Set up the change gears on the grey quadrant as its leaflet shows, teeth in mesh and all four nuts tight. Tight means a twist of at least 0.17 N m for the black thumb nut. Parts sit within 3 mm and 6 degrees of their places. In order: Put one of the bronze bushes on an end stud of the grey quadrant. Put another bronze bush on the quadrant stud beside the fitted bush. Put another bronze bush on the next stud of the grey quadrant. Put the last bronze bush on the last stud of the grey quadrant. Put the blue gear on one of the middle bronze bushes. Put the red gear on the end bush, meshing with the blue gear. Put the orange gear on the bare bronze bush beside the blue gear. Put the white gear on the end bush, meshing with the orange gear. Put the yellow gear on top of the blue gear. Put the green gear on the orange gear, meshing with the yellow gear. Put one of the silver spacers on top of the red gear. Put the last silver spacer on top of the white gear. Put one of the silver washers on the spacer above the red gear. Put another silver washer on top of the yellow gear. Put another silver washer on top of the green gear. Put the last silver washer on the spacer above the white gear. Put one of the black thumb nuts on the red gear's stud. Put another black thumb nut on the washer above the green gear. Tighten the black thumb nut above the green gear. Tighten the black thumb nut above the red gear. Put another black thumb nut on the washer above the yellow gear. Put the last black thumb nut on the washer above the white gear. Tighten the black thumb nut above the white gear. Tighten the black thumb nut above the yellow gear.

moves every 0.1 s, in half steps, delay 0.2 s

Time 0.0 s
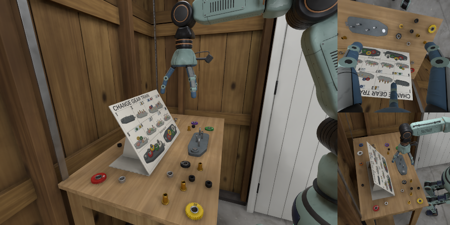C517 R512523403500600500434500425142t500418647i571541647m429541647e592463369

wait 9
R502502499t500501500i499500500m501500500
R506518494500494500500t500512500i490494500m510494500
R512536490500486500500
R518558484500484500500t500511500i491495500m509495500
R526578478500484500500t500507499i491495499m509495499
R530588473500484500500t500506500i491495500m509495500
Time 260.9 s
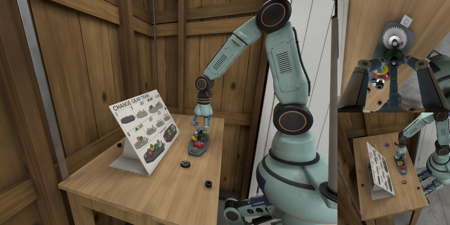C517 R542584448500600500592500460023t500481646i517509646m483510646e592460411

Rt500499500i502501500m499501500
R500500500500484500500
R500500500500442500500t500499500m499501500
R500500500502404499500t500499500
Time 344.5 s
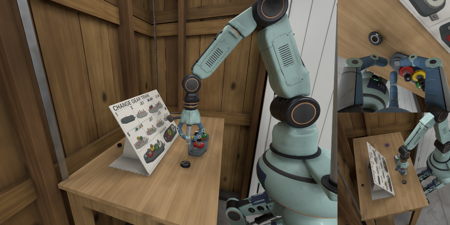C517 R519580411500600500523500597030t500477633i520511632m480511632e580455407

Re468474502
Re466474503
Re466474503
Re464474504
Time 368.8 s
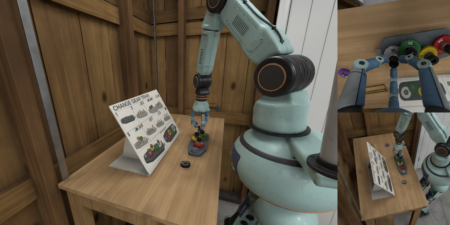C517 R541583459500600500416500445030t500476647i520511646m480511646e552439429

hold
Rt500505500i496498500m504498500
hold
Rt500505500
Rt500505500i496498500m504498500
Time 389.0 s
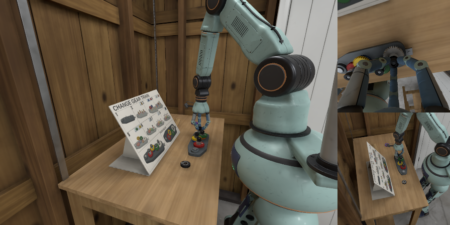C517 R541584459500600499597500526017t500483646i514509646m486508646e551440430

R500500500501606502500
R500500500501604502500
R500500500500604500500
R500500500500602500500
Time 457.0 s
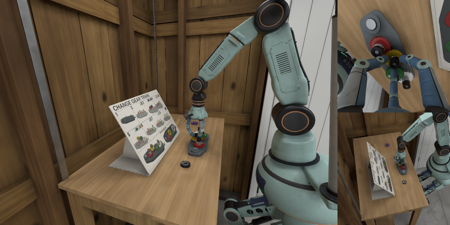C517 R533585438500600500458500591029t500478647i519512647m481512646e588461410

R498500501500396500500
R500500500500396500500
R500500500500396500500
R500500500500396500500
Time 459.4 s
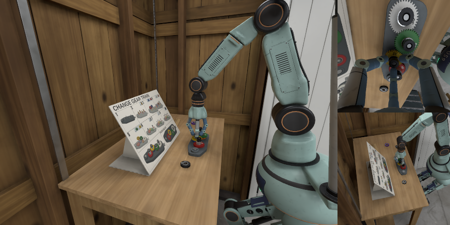C517 R532585438500600499577499436029t500478647i520511646m480510646e588461410

Rt500503500i496498500m505497500
R500500500500508500500t500500499i499500500m505497500
R500500500500544500500m505497500
R500500500502582499500t500505498i494497497m505497497
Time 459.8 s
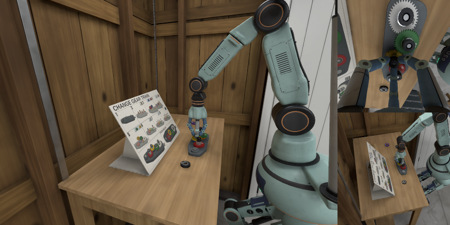C517 R532585438500600499576499435020t500482647i516509647m485508647e588461410

R500500500502598499500t500513495i486492493m512492492
R500502500500602500500t500519492i479488488m519487487
R500500500500604500500t500519491i478488487m520486486
R502500499500604500500i479488487
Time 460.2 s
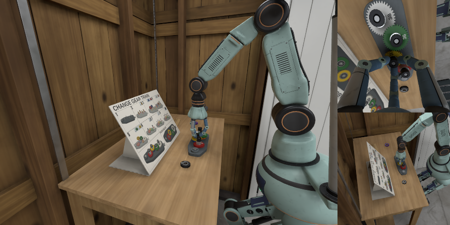C517 R532585438500600500519500402017t500483646i515508646m487508647e588461410

R502500499500602500500
R502500499499604498500m520487486
R502500499499602498500i481488488
R502500499500602500500
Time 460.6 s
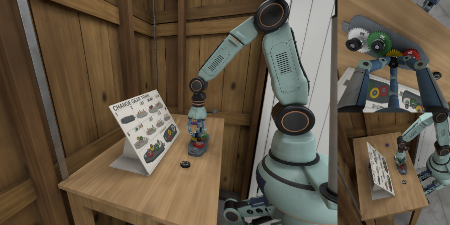C517 R532585438500600500444500417016t500483646i514508646m487508647e588461410

R502500499500602500500
R502500499500604500500
R501500497500604500500
R501500497498604501500
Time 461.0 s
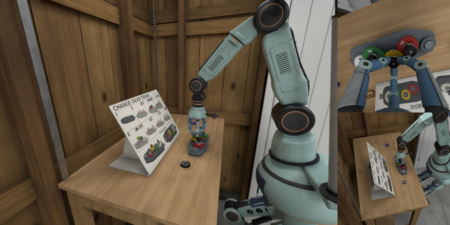C517 R532585438500600500405500469016t500484646i514509646m486508647e588461410

R501500497498602501500
R501500497499604498500i481487487m521486485
R501500497499604498500
R501500497500602500500
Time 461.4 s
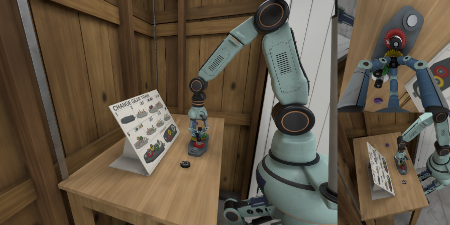C517 R533585438500600500415500553016t500484646i513509646m486508647e588461410

R501500497500602500500
R501500497500604500500
R499500498500604500500
R499500498500596500500m519484485
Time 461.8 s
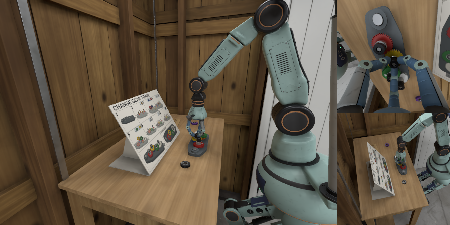C517 R533585438500600500476500597016t500484646i515508646m487510646e588461410

R499500498500560500500
Rt500516492i477491487m517480486
R499498498500504500500i477493487m515478486
hold
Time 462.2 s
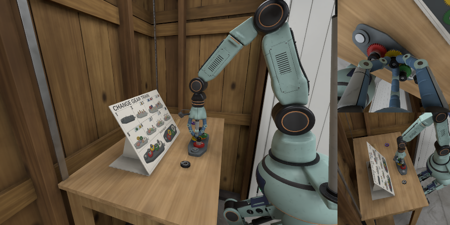C517 R533585438500600500522500598017t500484646i516505646m490512646e588461410

Rt500513494i483494491m514486490
Rt500504498i494497497m504494497
Rt500499500i502499500m499501500
Rt500497500i503501500m497501500
Rt500495500i504502500m496501500
hold
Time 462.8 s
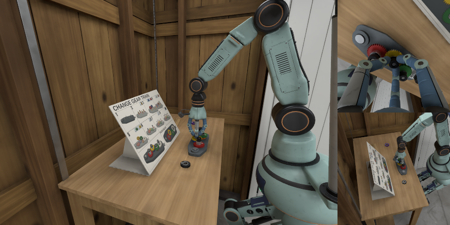C517 R533585438500600500522500597020t500483647i517506646m488514646e588461410

Ri501501500
Ri500501500m498500500
R500500500500494500500i499502500m497498500
R500500500500466500500m497498500
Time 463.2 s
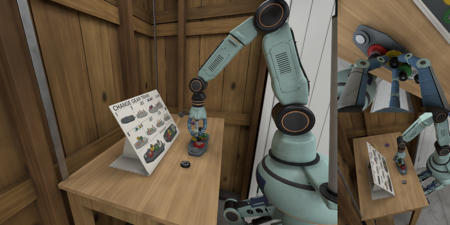C517 R533585438500600500522500598027t500478647i520508646m485514646e588461410

R500500500500436500500i500502500m497498500
R500500500500420500500
R500500500500418500500m499499500
R500500500498418501500t500499500i500501500
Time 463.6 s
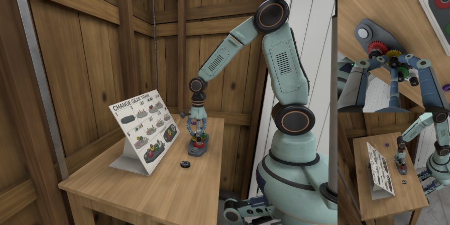C517 R533585438500600500490500600028t500478647i519510646m482512646e588461410

R500500500498424501500
R500500500500452500500
hold
R500500500500498500500
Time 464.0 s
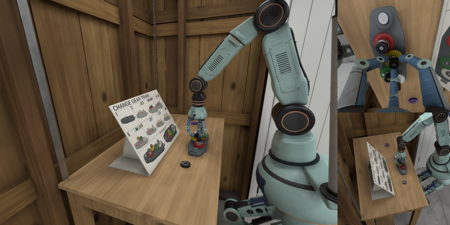C517 R533585438500600499438500578029t500477647i520511646m481512646e588461410

hold
hold
Rt500505500i496498500m503498500
hold
Rt500505500m503498500
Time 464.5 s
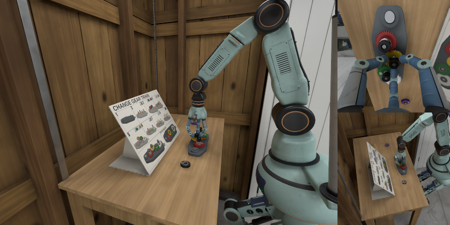C517 R533585438500600500436500577029t500477647i519511646m481512646e588461410

Rt500505500i496498500m503497500
Rt500505500i496498500m499500500
Rt500500499m499500500
Rt500506497i493496496m508495496
Rt500511494i487492492m515491492
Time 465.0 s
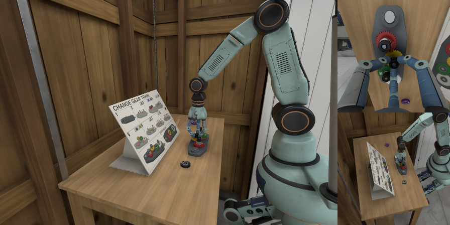C517 R533585438500600500436500577020t500483647i515509647m483510647e588461410

R500502500500506500500t500513494i486492491m516491492
R500500500500532500500
R500500500500562500500m514491493
R500500500500576500500m513490493
R500500500500574500500i485496493m511488493
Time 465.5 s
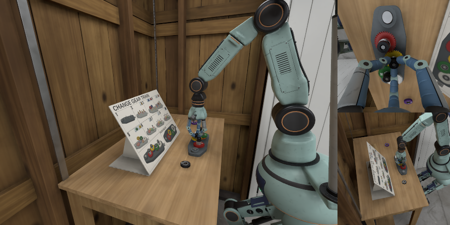C517 R533585438500600500449500586017t500484646i515506646m486511646e588461410

R500500500500546500500i484498493m510486493
Rt500512494i481500492m510484492
Rt500513493i479499490m512482490
Rt500515492i476498488m514481489
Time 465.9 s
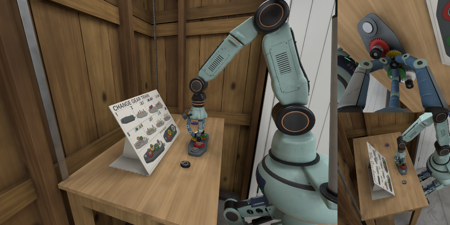C517 R533585438500600500488500599017t500485646i516503645m487513646e588461410

R501500502500506500500t500516492i475498488m515480488
R501498502500536500500i475499488
R500498500500562500500i475500488m514480488
R500500500500548500500
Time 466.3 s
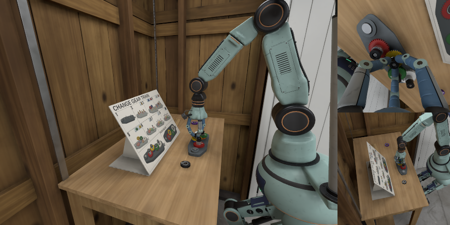C517 R533585438500600500494500600016t500485646i516503645m487512646e588461410

Rt501516492i474501488m513478488
hold
hold
R504500499500536500500t501516491i476502488m513476487
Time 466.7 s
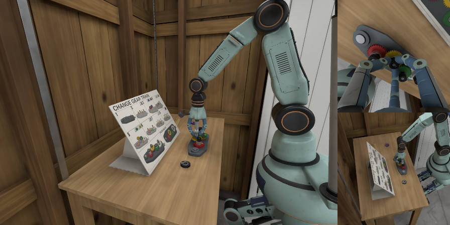C517 R532585438500600500520500598016t500485646i514504645m487512646e588461410

R504500499500564500500
R504500499499548498500
R503500498499520498500t501516491i475503488m512474486
hold
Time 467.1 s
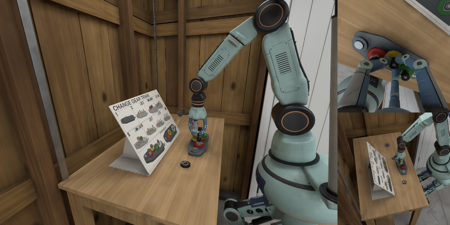C517 R532585438500600500546500589016t500485646i514504645m487513646e588461410

hold
R503500498500544500500t501516491i475504488
R503500498500580500500t501516491
R504500499500560500500t501515492
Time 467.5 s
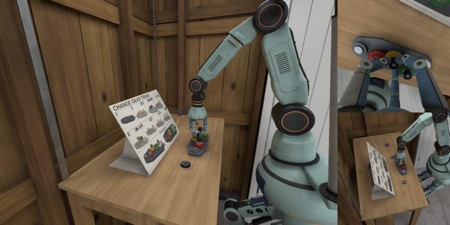C517 R532585438500600500550500587016t500485646i514504645m487513646e588461410

R507500500499524498500t501513493m518490489
Ri482492489m515508497
hold
Rt500508496i486495492m509503497
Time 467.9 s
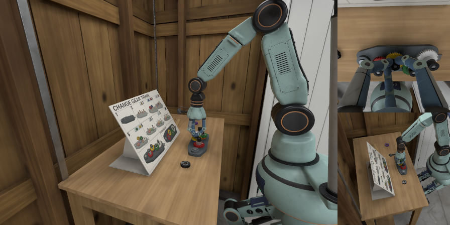C517 R531585438499600500579501562010t500490644i512504644m489490638e588461410

R513500501t500503499i494500498m503502499
Rt500499500i500503501m498500500
Rt500497499i502504500m497502500
Rt500496499i503505500m496503500
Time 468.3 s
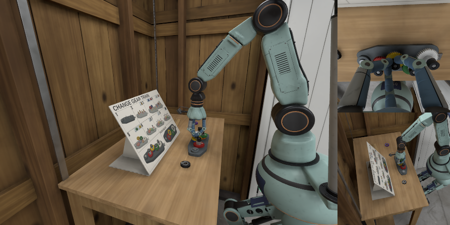C517 R531585438500600500579501561011t500489644i513501644m489490639e588461410

R507500500t500491500i507508500m490509504
Rt500489501i507509501m489517507
Rt500489502i506509501m490524508
Rt500496502i502505502m496514505
